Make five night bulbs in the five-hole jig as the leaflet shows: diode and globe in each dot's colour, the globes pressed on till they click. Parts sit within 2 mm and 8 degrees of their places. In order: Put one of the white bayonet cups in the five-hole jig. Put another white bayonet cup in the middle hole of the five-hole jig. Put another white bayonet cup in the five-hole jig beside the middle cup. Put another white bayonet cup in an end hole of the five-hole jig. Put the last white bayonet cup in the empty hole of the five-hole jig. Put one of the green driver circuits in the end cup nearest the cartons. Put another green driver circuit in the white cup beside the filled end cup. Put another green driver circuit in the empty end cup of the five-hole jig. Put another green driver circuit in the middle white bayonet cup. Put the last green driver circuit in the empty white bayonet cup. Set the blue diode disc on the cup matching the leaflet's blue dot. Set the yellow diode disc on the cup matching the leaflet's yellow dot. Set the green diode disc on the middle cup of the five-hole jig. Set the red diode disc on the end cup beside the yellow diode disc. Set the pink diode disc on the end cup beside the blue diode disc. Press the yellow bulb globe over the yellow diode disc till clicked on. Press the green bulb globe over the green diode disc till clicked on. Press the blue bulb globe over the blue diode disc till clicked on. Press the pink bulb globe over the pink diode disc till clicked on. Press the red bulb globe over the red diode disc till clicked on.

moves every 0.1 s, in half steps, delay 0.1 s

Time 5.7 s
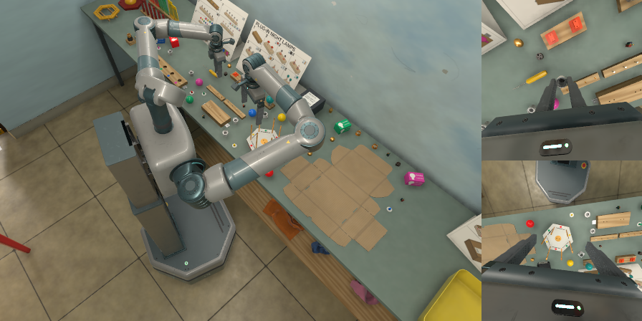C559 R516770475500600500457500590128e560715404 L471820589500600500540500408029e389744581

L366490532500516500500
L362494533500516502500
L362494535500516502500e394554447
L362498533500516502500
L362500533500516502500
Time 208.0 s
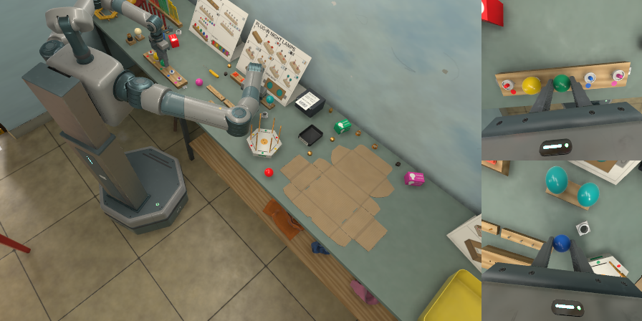C559 R521828530500600500581500441042e500752448 L391830619500600500570500429042e312740645

hold
hold
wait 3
R487478507 L498478500
R472460515 L496456503
R444458535 L493434518
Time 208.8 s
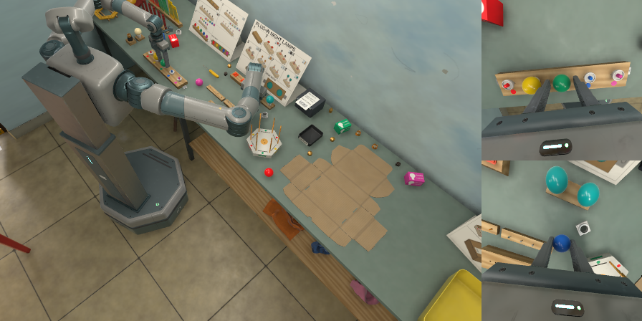C559 R520828530500600500581500441042e500751448 L391830619500600500570500429059e312740644

R415472553 L489432537
R393486568 L484450566
R384490575 L479476590
R382492576 L476496607e460502506
R380492576 L474508609
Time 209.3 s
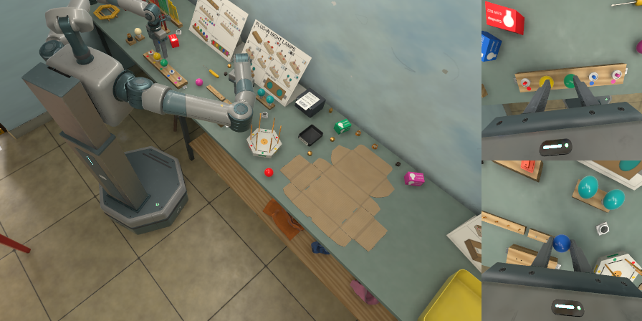C559 R503822541501600500581500441042e503753456 L388819629500600500570500429059e306735645

R380494574 L473516605
R380494576e513516608 L476522596
R380494576 L477522584
R380494576 L482518567
R380494576 L488510541
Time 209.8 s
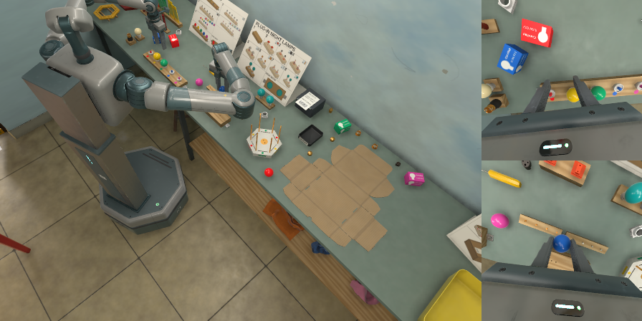C559 R478821558500600500581500441042e505757477 L383822651500600499570500429059e300738646

R380496574
R380498576
R380498574
R380500576e464514639
R380502574
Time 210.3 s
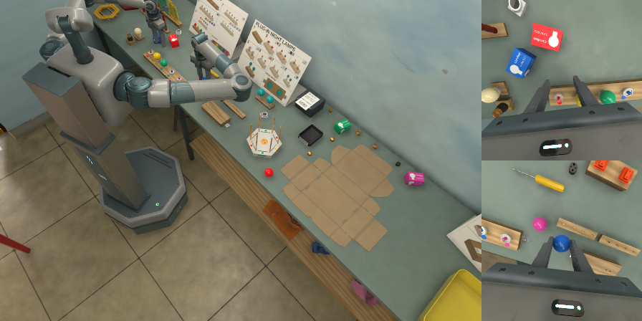C559 R452821574500600500581500441042e502761506 L382824656500600500570500429059e299739646

R382502574
R382504576
R382504576
R382504576
R386504573
